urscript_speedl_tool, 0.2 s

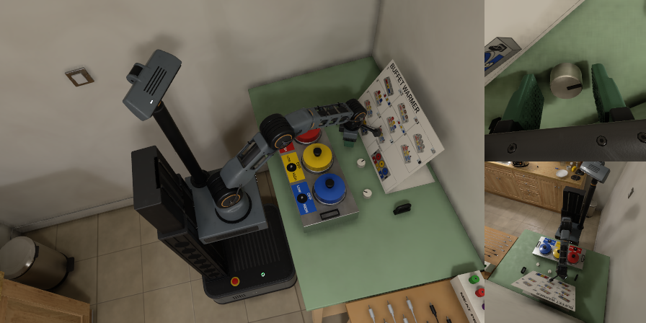R 221 1356 850, -1 100 0, -29 -1 -96, 54. Base. Camera 2240, -15 86 49, 98 17 0

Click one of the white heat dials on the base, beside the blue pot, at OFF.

speedl(in_tool([0.000, 0.000, 0.030, 0.00, 0.00, 0.00]), a=5)
rq_move(138)
set_base([0.000, 0.000, 0.00])
